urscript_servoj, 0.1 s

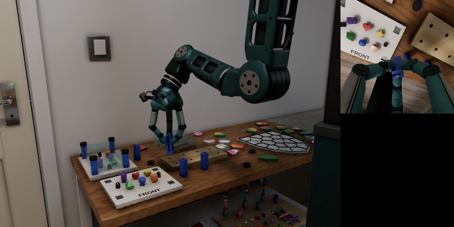R joints 3 -3 111 39 -98 109, 374 51 133, 0 -2 -100, -23 -97 2, 17, tips 0 -17 152, 14 8 152, -15 9 152. Torso joints 806. Base. Camera -234 516 381, 77 -60 -22, -62 -78 -3
servoj([0.0500, -0.0481, 1.9327, 0.6754, -1.7040, 1.9034])
rq_move(226)
set_thumb([0.000, -0.017, 0.152])
set_index([0.014, 0.008, 0.152])
set_middle([-0.015, 0.009, 0.152])
set_torso([0.806])
set_base([0.000, 0.000, 0.0000])

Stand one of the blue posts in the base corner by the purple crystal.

servoj([-0.1226, 0.0911, 1.7644, 0.7046, -1.7381, 1.8153])
rq_move(252)
set_thumb([0.000, -0.008, 0.148])
set_index([0.004, 0.003, 0.147])
set_middle([-0.005, 0.003, 0.146])
